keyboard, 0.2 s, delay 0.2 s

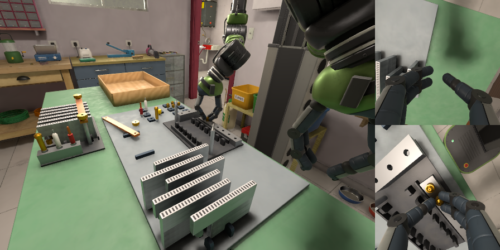R 83 288 610, -2 100 -1, 100 2 4, 5, tips 0 -11 145, 12 10 146, -12 12 146. L 205 169 202, 0 100 0, 66 0 -75, 16, tips 0 17 145, 12 -16 146, -12 -16 146. Base. Camera 348, 1 47 88, 100 -2 0

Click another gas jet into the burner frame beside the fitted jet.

R> d7 r7 l1 z16 thumb 0 -6 0 index 0 8 0 middle 0 7 0
